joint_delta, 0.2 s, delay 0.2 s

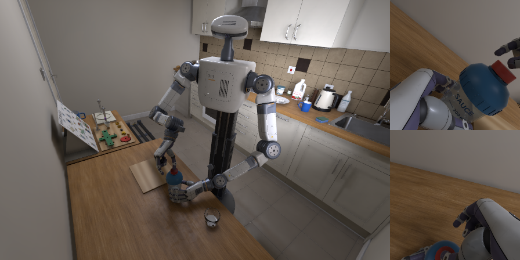R joints 30 24 -51 111 8 -77 92, 549 -35 1038, 19 47 -86, 91 -42 -4, 29, tips 15 16 124, 15 77 125, 6 43 74, -10 40 66, -22 39 59. L joints 13 22 -46 76 -30 14 134, 521 -9 917, 8 -97 -24, -100 -8 0, 60, tips 18 -13 128, 26 -88 129, 1 -88 132, -12 -104 121, -28 -102 103. Torso joints 881. Camera 1038 363 1620, -76 -41 -50, -50 86 5

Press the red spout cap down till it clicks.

R484496494471483535503499t499501500i500500500m500500499r500500500l500500500 L502499499497500501500485t503462493i498523500m500514499r500501500l500500500
